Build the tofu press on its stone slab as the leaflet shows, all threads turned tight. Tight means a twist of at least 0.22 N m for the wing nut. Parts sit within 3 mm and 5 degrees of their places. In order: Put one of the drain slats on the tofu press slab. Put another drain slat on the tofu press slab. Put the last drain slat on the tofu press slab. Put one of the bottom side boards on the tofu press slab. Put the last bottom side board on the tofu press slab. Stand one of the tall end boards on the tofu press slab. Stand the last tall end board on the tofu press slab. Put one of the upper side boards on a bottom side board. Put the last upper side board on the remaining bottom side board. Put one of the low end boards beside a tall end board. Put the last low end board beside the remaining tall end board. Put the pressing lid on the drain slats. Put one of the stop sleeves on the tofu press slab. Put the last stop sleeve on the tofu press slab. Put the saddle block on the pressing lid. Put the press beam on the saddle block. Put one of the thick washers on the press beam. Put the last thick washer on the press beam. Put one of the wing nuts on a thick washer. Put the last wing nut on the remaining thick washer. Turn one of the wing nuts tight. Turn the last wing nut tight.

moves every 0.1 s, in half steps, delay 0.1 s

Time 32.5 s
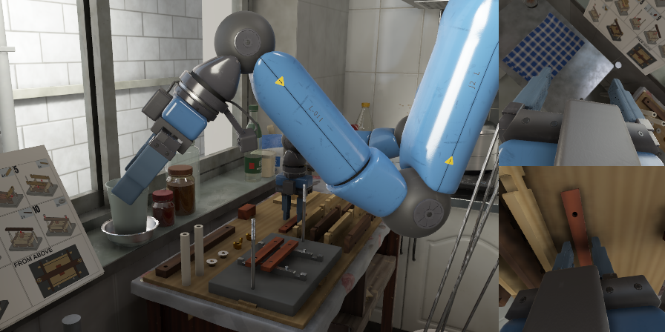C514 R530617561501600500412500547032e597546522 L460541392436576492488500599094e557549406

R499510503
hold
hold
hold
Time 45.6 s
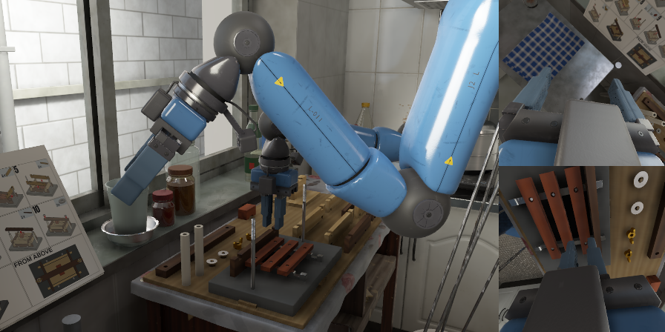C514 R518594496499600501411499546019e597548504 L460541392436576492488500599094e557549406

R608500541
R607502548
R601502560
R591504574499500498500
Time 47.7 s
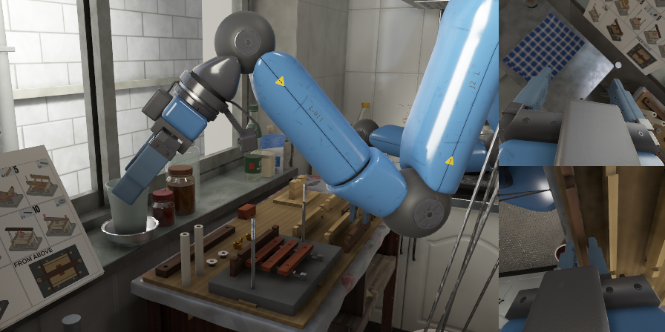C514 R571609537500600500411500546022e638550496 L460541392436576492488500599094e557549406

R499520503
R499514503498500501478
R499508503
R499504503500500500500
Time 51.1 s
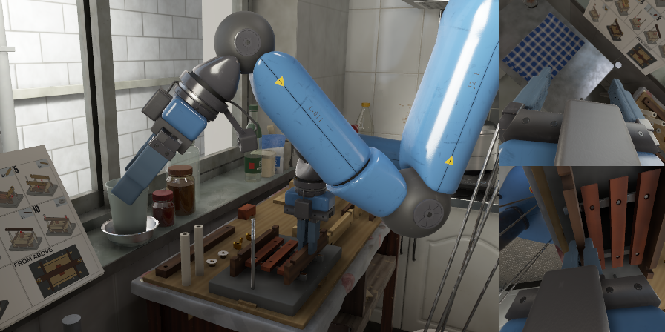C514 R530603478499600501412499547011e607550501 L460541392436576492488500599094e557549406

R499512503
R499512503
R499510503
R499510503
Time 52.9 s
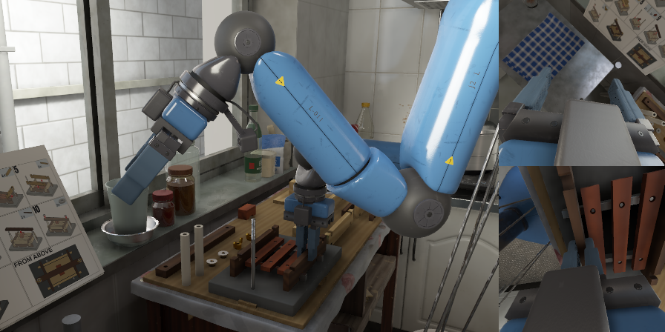C514 R530606478499600500412499547019e607550501 L460541392436576492488500599094e557549406

R499494503
R499474503
R502458510
R508454527
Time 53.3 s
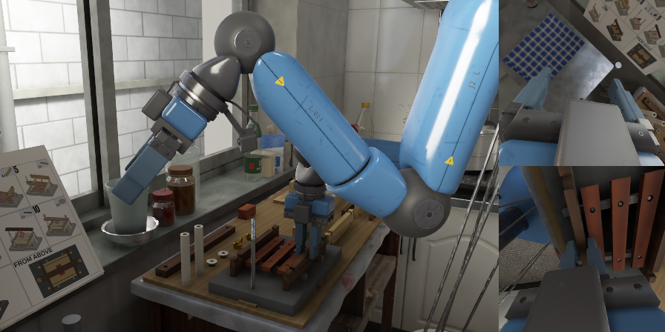C514 R530602479499600500412499547019e607550501 L460541392436576492488500599094e557549406

R518460551499500498503
R531472580
R541484604
R543494616
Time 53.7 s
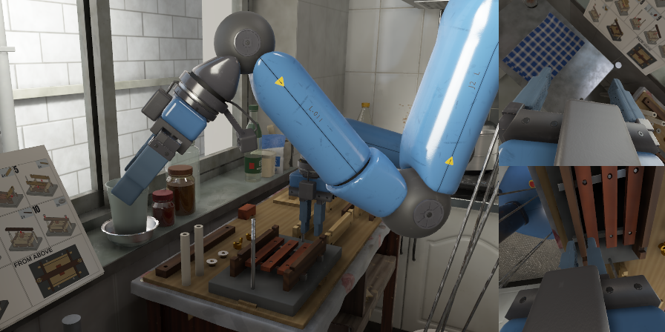C514 R535594492499600500412499547019e615552505 L460541392436576492488500599094e557549406

R544502618
R543504621
R539504622
R534506624
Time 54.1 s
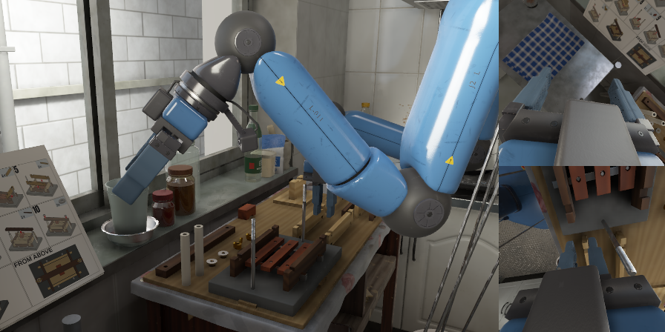C514 R545593517499600499412500547022e623552506 L460541392436576492488500599094e557549406

R530506626
R523506626
R520508628
R519510630
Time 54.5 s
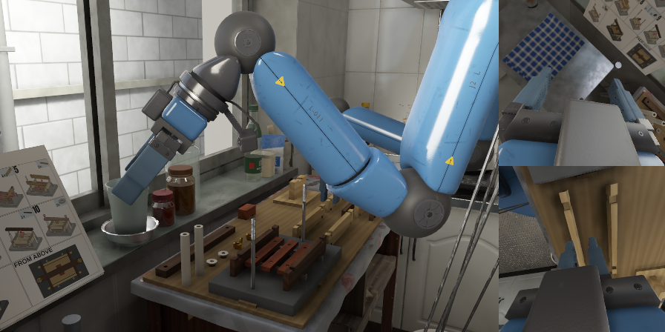C514 R552594543499600499412500547022e620552508 L460541392436576492488500599094e557549406

R519510630
R520510629
R522512627501498497500
R522516622
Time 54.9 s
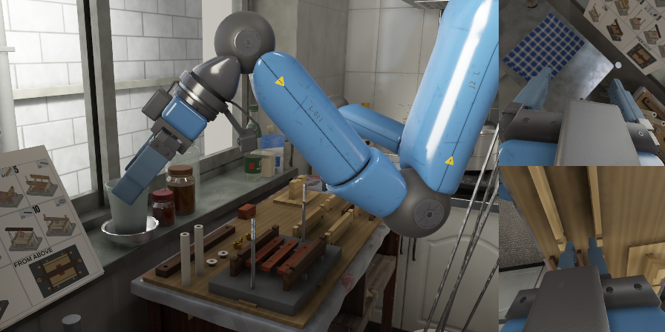C514 R557596570500600500412500547022e612550518 L460541392436576492488500599094e557549406

R521522614
R516528597
R511534573
R507540545
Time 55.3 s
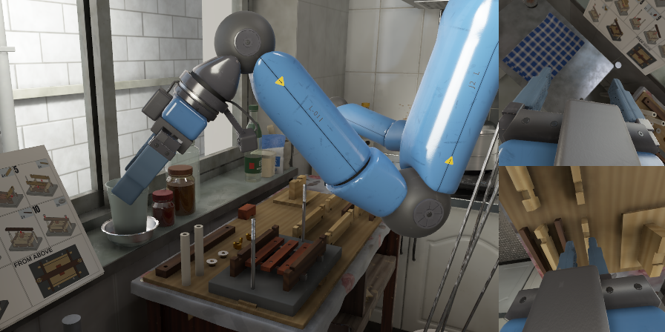C514 R562600592500600499411501546022e607547530 L460541392436576492488500599094e557549406

R502536521
hold
R498506505
R497504503
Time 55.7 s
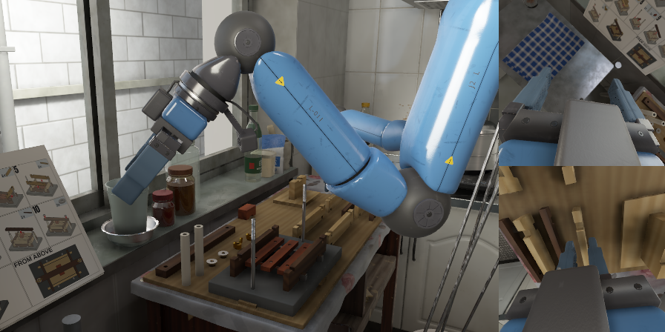C514 R563605596500600500411500546022e606547531 L460541392436576492488500599094e557549406

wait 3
R500504504
hold
hold
R499516503
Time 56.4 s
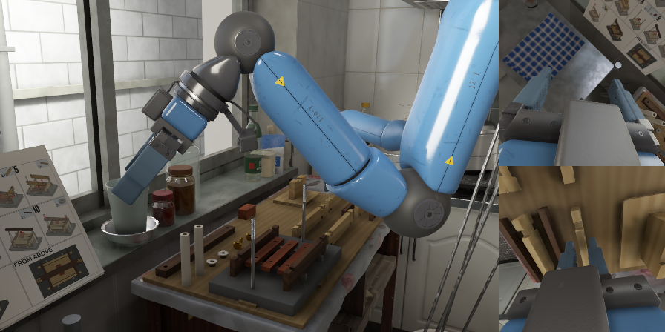C514 R563606596500600500411500546022e606547531 L460541392436576492488500599094e557549406

R501530502498502501500
R501532502
R499528503
R499522503
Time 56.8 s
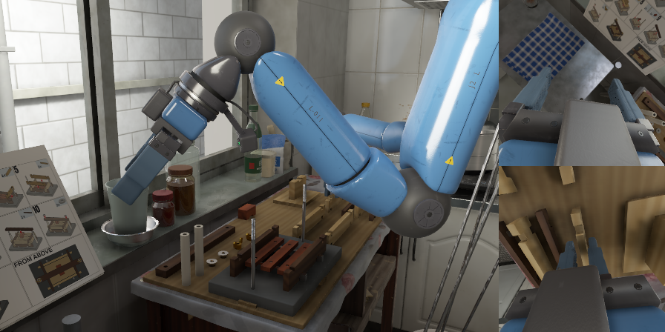C514 R563611596500600500412500547022e606547532 L460541392436576492488500599094e557549406

R498516501500500500478
hold
hold
hold
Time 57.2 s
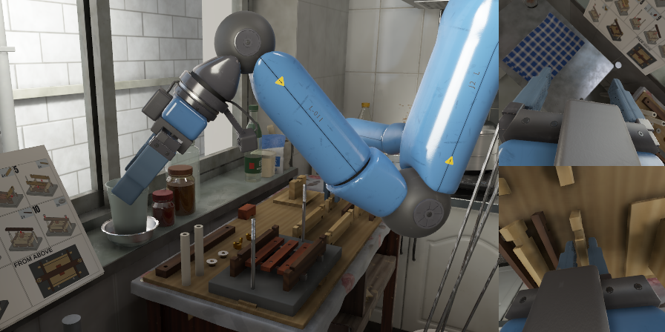C514 R563613596500600500412500547022e606547532 L460541392436576492488500599094e557549406

hold
R500504504
R499500503
R498482501
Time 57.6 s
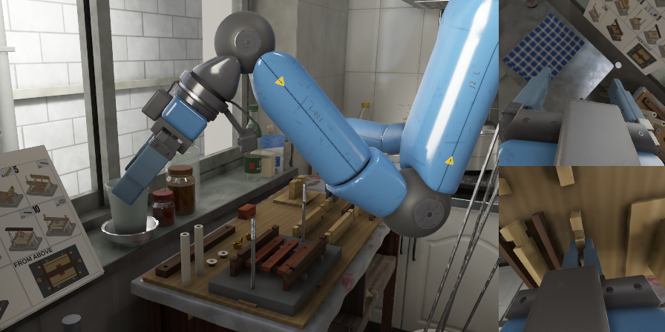C514 R563613596500600500412500547011e606547532 L460541392436576492488500599094e557549406

R498460494
R494444474
R489436449
R483446419
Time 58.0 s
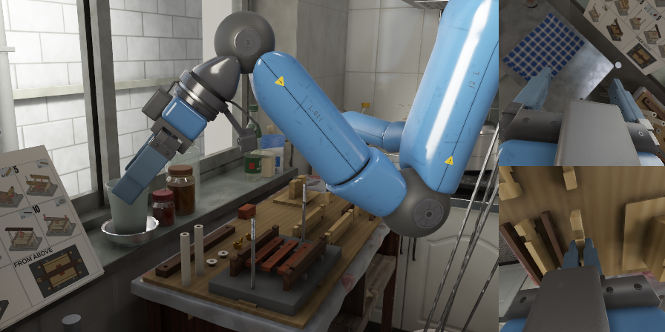C514 R562603592500600500412500547011e608548527 L460541393436576492488500599094e557549406

R481462396
R479480386
R478492382
R477498380
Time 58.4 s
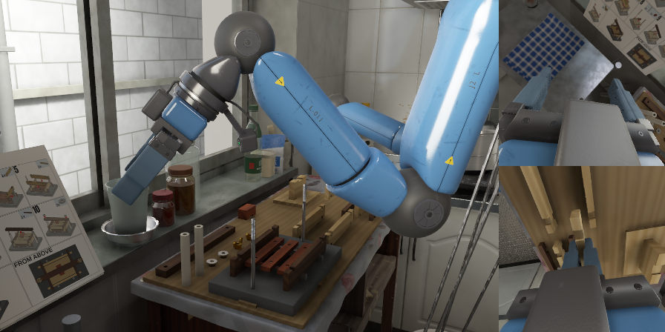C514 R558595569500600500412500547011e615551514 L460541392436576492488500599094e557549406

R477500380
R476500378
R474500379498502501500
R472498380498510501500
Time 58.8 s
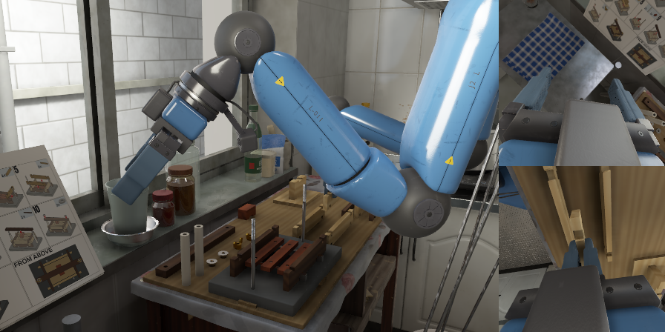C514 R553594542500600500412500547011e622552506 L460541392436576492488500599094e557549406

R469496381498524501500
R461494384498546501500
R454490389498562501500
R440490395498568501500
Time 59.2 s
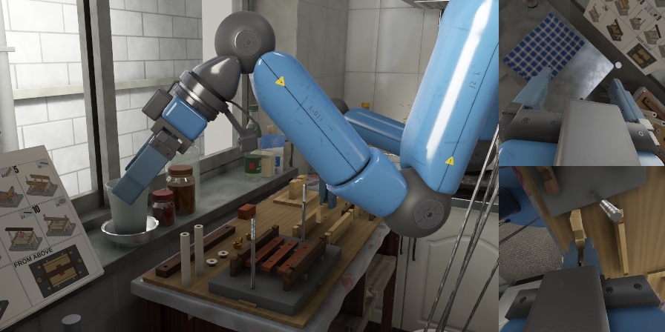C514 R545592516500600501426499568011e621552506 L460541392436576492488500599094e557549406

R427490400498570501500
R417490408497572499500
R410492413497572499500
R405492417498570501500
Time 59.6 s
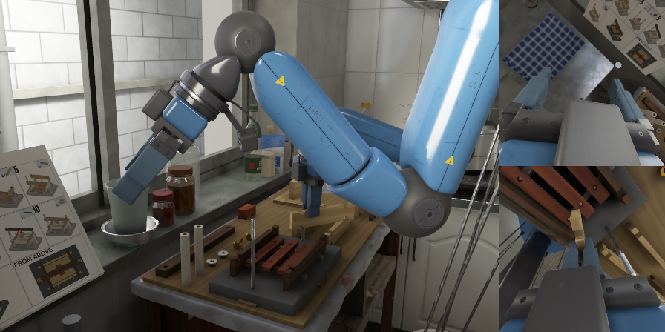C514 R529589495500600500471500596011e603550504 L460541392436576492488500599094e557549406

R403494422500570500500
R407498427500568500500
R413504431499564503500
R428516442499552503500
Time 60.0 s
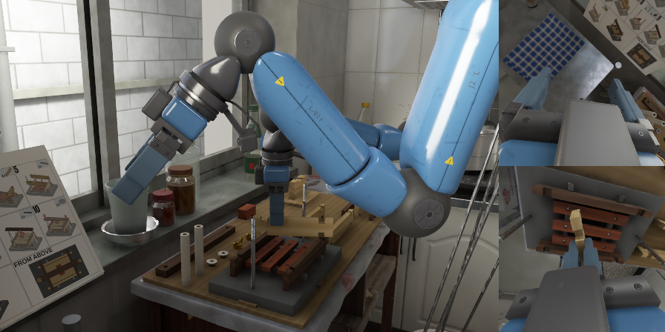C514 R509588479501600501521499598011e583542496 L460541392436576492488500599094e557549406

R445526457498540501500
R467532476498524501500
R486530492498512501500
R496520500
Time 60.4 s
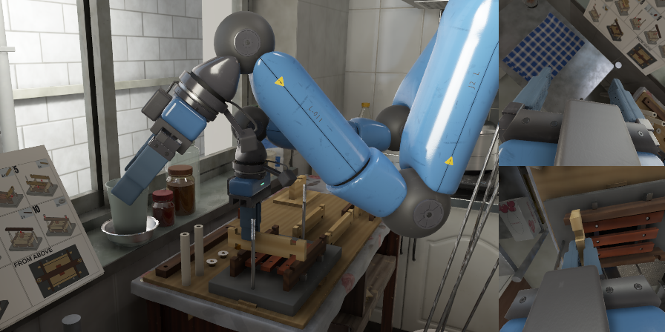C514 R499594470501600500545500589011e576538493 L460541392436576492488500599094e557549406

R499508503
hold
hold
hold
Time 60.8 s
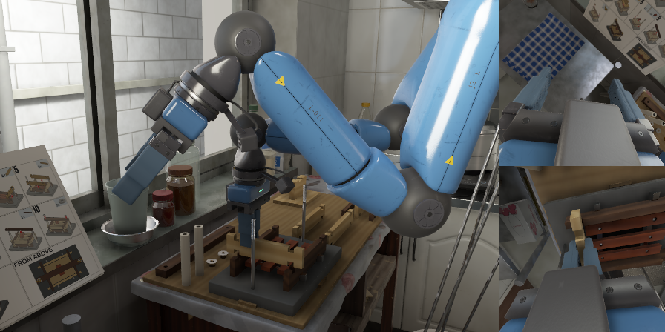C514 R499595470500600500546500589011e576538493 L460541392436576492488500599094e557549406

hold
R499500503
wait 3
R499504503
R499508503501500502500
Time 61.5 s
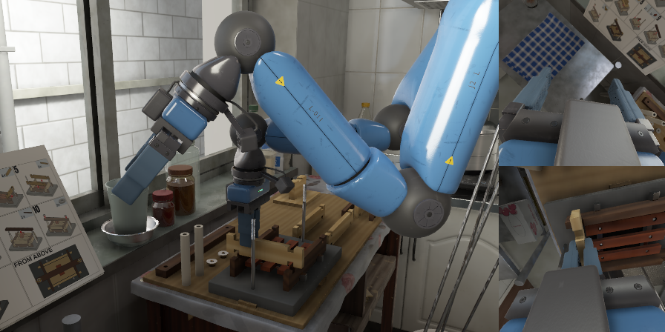C514 R499595470500600500546500589011e576537493 L460541392436576492488500599094e557549406

R499510503
R501510502
R499510503500502500500
R499512503
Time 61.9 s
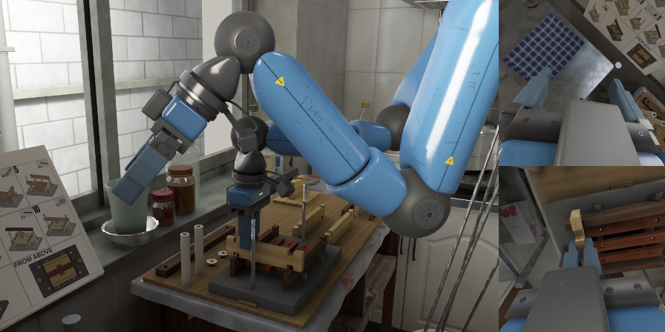C514 R499597470499600500547500588011e576538493 L460541392436576492488500599094e557549406

R499510503500500500500
R499510503
R499510503
R499510503
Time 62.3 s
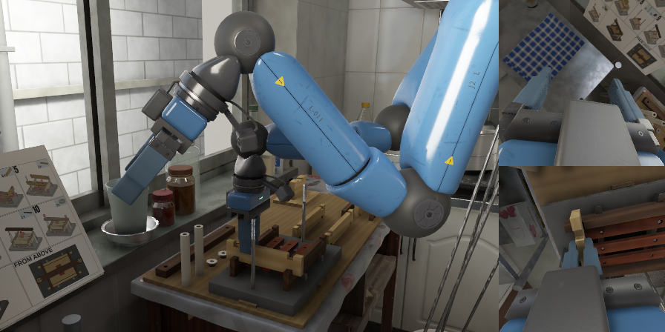C514 R499599470499600501547500588011e576538493 L460541392436576492488500599094e557549406

R499512503
R499516503
R499510503
hold
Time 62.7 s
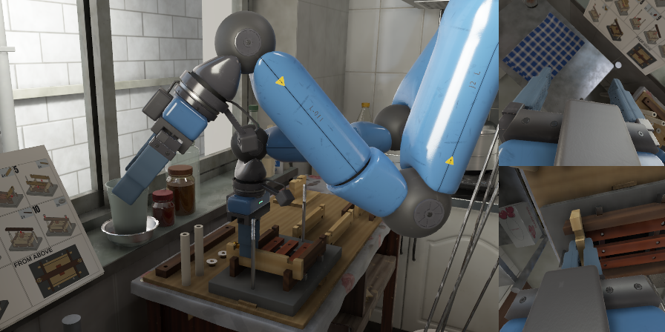C514 R499601470499600501547500588011e576538493 L460541392436576492488500599094e557549406

hold
hold
R499502503
R499502503500500500510
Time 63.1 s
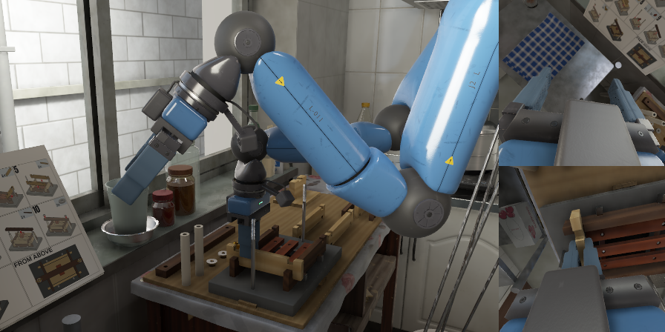C514 R499601470499600500547500588011e576538493 L460541392436576492488500599094e557549406

R499502503500500500508
hold
hold
R499490503
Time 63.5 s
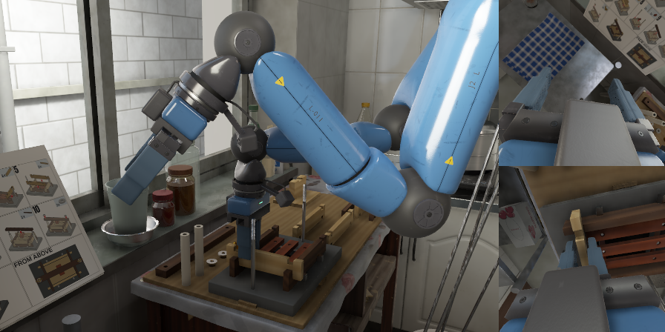C514 R499601470499600501547500588019e576538493 L460541392436576492488500599094e557549406

R499470503
R505456513
R514454529
R524462555500500500503
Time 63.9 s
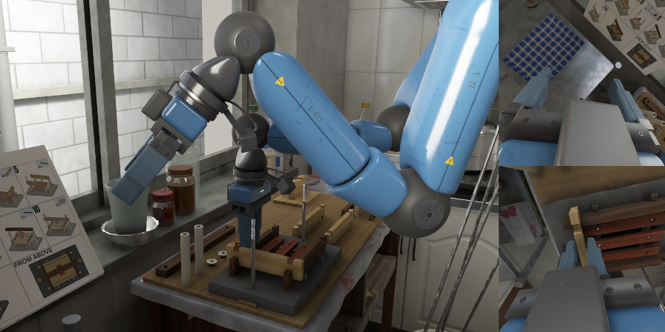C514 R500593473499600501547500588019e578539494 L460541392436576492488500599094e557549406

R536474582
R547486604
R550496611
R553502614
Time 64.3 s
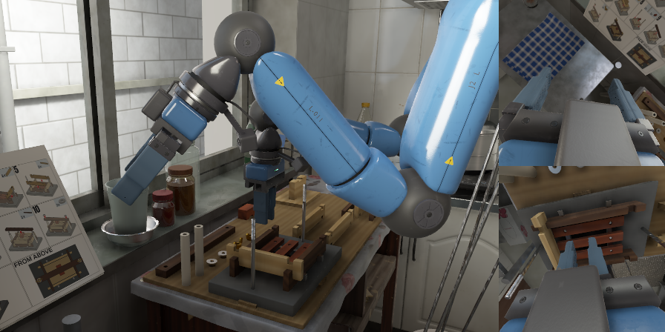C514 R510589493499600500547500588022e589545502 L460541392436576492488500599094e557549406

R553506614
R554508612499502498500
R556508611499504498500
R561510612502516499500
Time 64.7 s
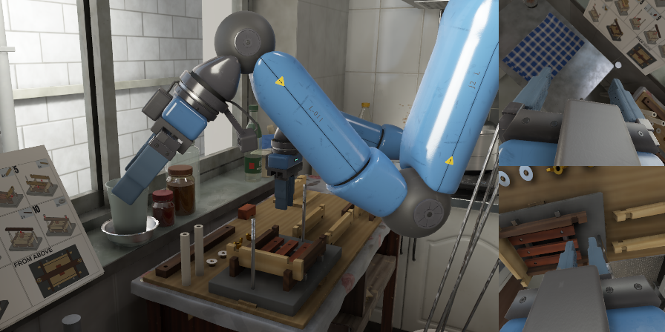C514 R523589517499600499548501588022e600549509 L460541392436576492488500599094e557549406

R564510608502536499500
R567508607502550499500
R570508603501554497500
R573510600499554498500
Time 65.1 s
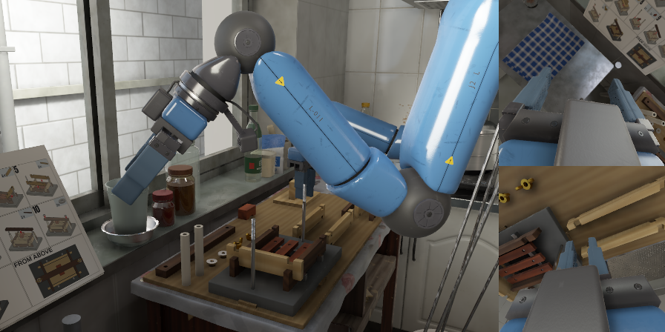C514 R538590539499600500574500568022e610551511 L460541392436576492488500599094e557549406

R577510599500554500500
R579510598502554499500
R581512597501554497500
R581512597501554497500
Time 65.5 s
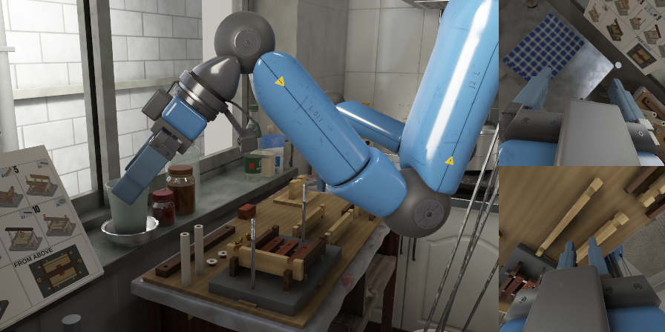C514 R556592559499600500594501533022e616551512 L460541392436576492488500599094e557549406

R580514595502554499500
R578516596502554499500
R579516598499554498500
R576518597499552498500
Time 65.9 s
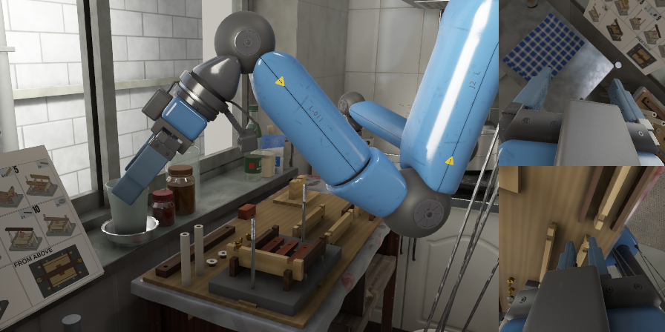C514 R574594579499600499600501494022e617551516 L460541392436576492488500599094e557549406

R574522596502550499500
R566528586502546499500
R554534571501540497500
R535540551501528497500
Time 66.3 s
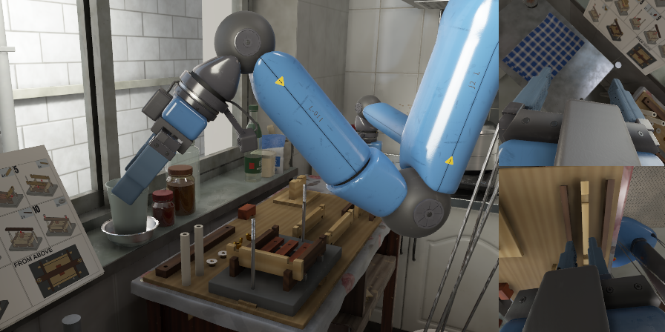C514 R588599597499600500592500460022e616550524 L460541392436576492488500599094e557549406

R518542529502516499500
R507534512
R500516506500502500500
hold
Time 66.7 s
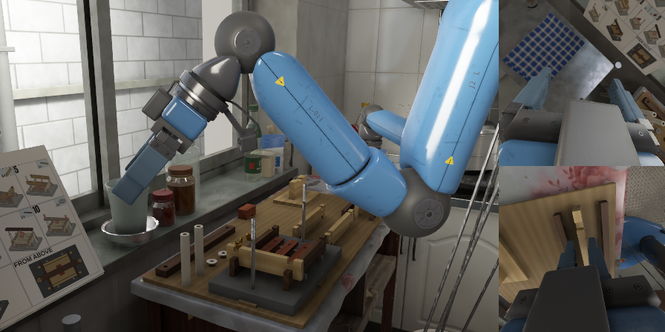C514 R591606600499600500589500454022e616549526 L460541392436576492488500599094e557549406

hold
hold
R499518503
R499530503501500497500
R499532503
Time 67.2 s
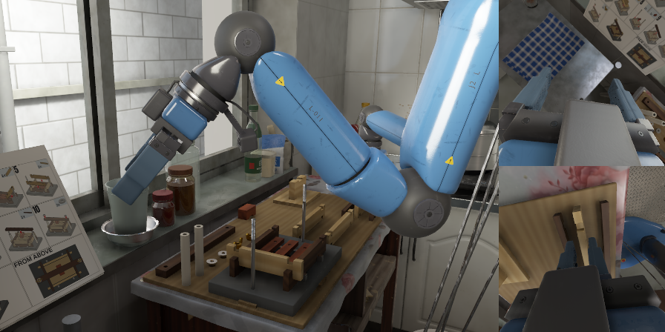C514 R591608600500600500589500454022e616549526 L460541392436576492488500599094e557549406

R499528503
R501522504
R500516504500500500478
hold
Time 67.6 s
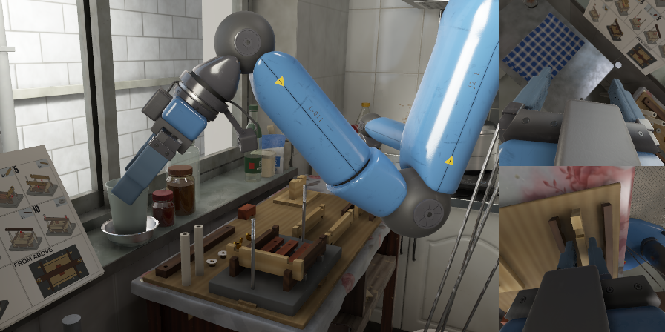C514 R591612600501600500589500454022e616549526 L460541392436576492488500599094e557549406

R499504503
hold
hold
hold
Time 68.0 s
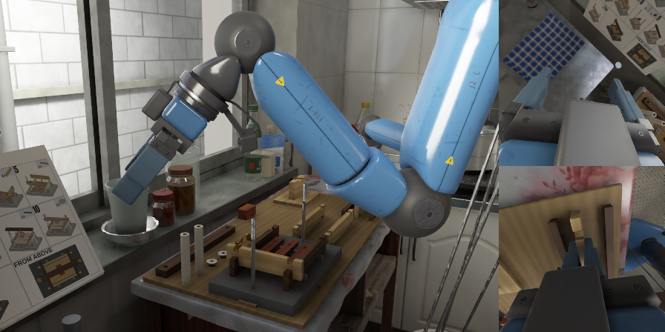C514 R591613600501600501589500454011e616549526 L460541392436576492488500599094e557549406

R499500503
R498482501
R493460498
R475446486
